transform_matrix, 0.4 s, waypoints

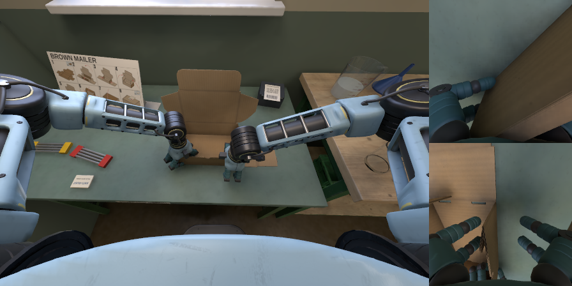R 366 -60 43, 17 9 -98, -98 4 -17, 57, tips 19 -36 118, 19 37 119, -19 37 119, -19 -37 119. L 404 130 1, -4 5 -100, 64 -77 -6, 12, tips 18 14 107, 19 -14 108, -19 -14 106, -19 10 106. Base. Head 0 57. Camera 119 -2 583, 54 0 -84, 0 -100 0
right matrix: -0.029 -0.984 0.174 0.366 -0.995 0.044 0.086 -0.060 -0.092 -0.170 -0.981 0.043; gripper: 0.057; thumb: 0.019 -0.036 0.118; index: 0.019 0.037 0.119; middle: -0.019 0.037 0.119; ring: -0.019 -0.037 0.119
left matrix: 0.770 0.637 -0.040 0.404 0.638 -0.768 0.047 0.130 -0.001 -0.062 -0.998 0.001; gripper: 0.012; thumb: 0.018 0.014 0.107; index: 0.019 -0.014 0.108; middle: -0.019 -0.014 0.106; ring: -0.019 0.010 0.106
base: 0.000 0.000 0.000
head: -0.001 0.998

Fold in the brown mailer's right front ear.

right matrix: 0.068 -0.983 0.173 0.378 -0.995 -0.056 0.077 -0.063 -0.066 -0.178 -0.982 0.086; gripper: 0.041; thumb: 0.019 -0.029 0.113; index: 0.019 0.029 0.115; middle: -0.019 0.029 0.114; ring: -0.019 -0.034 0.118
left matrix: 0.769 0.636 -0.066 0.403 0.638 -0.769 0.037 0.131 -0.027 -0.070 -0.997 -0.010; gripper: 0.000; thumb: 0.018 0.011 0.105; index: 0.019 -0.008 0.104; middle: -0.019 -0.011 0.105; ring: -0.019 0.006 0.103
head: 0.000 0.998
